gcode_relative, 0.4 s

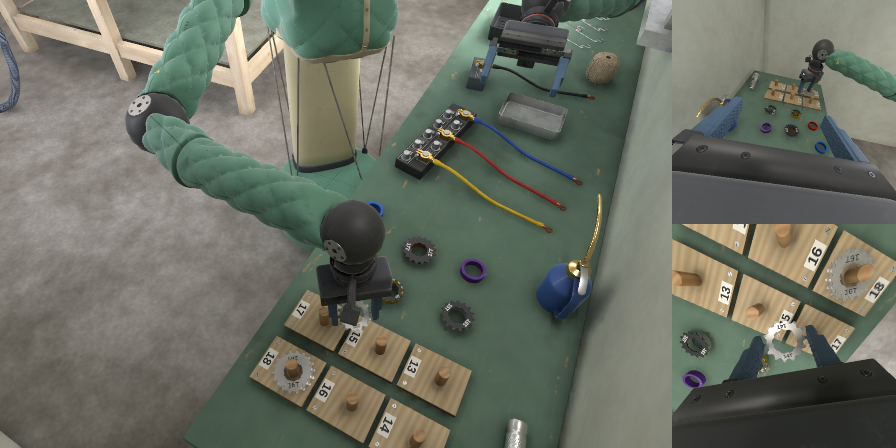R 978 -239 90, 11 2 -99, -13 -99 -3, 59. L 728 142 312, 74 -62 -27, -65 -75 -6, 110. Camera 1298 -368 781, -59 17 -79, 28 96 0

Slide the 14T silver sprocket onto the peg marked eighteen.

T1 G91 G1 X26.6 Y-80.9 Z-3.4 A-2.3 B-7.8 C0.2 S55.6
T2 G91 G1 X-0.1 Y-0.6 Z0.1
